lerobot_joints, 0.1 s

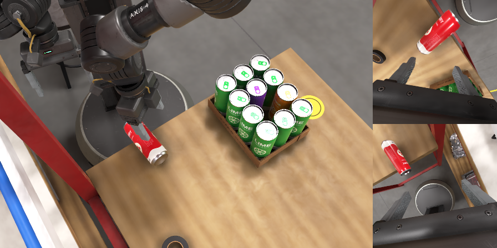R joints -19 5 -23 138 -42 -106 63, 271 -130 983, 32 0 -95, 0 -100 0, 110. L joints 80 -9 -127 96 -68 -22 70, 412 38 939, 20 14 -97, -78 62 -7, 80. Torso joints 945. Camera 834 7 1754, -42 12 -90, 33 94 -3
{"right_j1.pos": -18.5, "right_j2.pos": 4.7, "right_j3.pos": -23.5, "right_j4.pos": 138.2, "right_j5.pos": -42.2, "right_j6.pos": -105.8, "right_j7.pos": 62.9, "right_grip.pos": 100, "left_j1.pos": 80.0, "left_j2.pos": -9.2, "left_j3.pos": -126.7, "left_j4.pos": 96.0, "left_j5.pos": -67.7, "left_j6.pos": -22.0, "left_j7.pos": 70.2, "left_grip.pos": 73, "t1.pos": 945.4}

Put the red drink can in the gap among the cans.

{"right_j1.pos": -18.5, "right_j2.pos": 4.7, "right_j3.pos": -23.5, "right_j4.pos": 138.2, "right_j5.pos": -42.1, "right_j6.pos": -105.8, "right_j7.pos": 62.8, "right_grip.pos": 100, "left_j1.pos": 77.0, "left_j2.pos": -11.1, "left_j3.pos": -127.3, "left_j4.pos": 93.9, "left_j5.pos": -67.8, "left_j6.pos": -25.4, "left_j7.pos": 60.9, "left_grip.pos": 73, "t1.pos": 944.9}
